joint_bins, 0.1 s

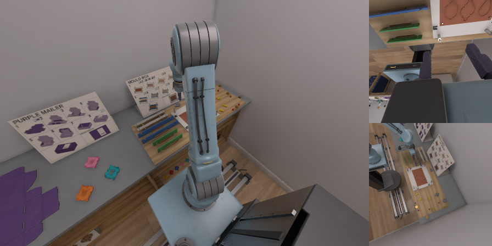R joints 21 22 -6 106 -14 62 -51, 479 -204 280, 0 0 -100, 11 -99 0, 63. Torso joints 524. Base. Head -38 50. Camera 0 138 747, 51 -39 -77, -61 -79 0

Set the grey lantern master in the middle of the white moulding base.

122 138 130 117 128 129 134 223 128 128 128 128 128 128
